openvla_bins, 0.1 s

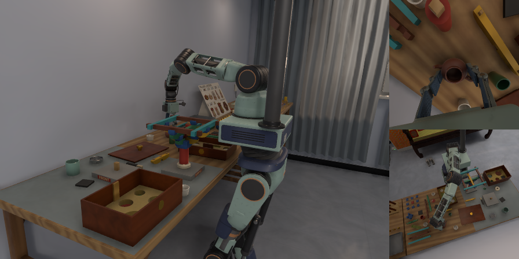R -147 10 1664, -2 97 25, 58 22 -79, 72. Base. Camera 1273, 3 -97 -25

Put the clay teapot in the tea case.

128 121 125 128 128 128 115 128 128 128
